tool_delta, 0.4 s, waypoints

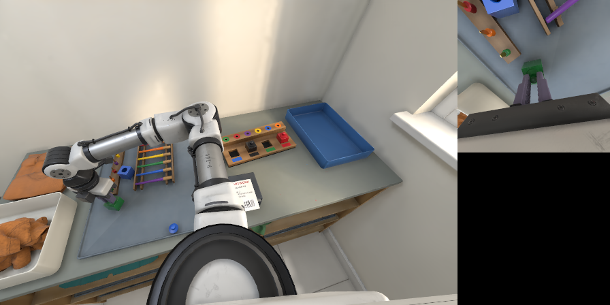R -422 579 258, -3 100 1, 99 3 -13, 14. Base. Camera 1462, 0 78 63, 100 0 0

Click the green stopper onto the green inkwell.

R500500494499500500486 B500500500
